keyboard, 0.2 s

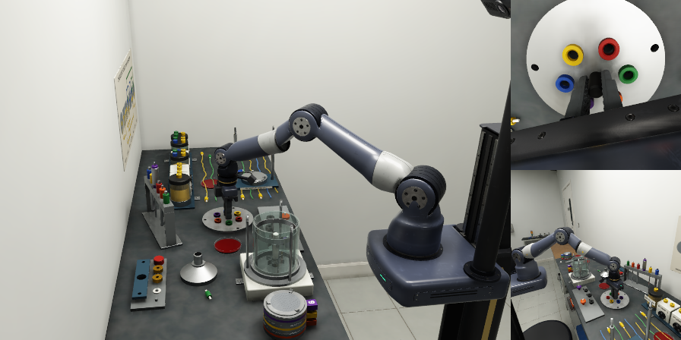R -93 832 1546, -1 100 0, 26 0 -96, 18. Base. Camera 1713, 0 39 92, 100 0 0

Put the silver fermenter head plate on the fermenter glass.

> r12 x18
